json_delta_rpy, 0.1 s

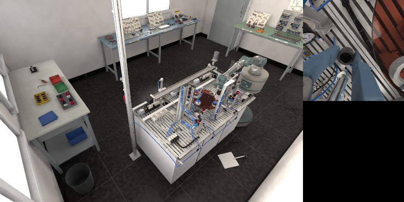R 768 -21 884, -6 17 -98, 56 -81 -17, 38. Base. Camera 2384 669 2240, -45 -57 -68, -78 62 0

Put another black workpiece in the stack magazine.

{"arm": {"position": {"x": 1.2, "y": -0.8, "z": 14.8}, "grip": 0.32}}
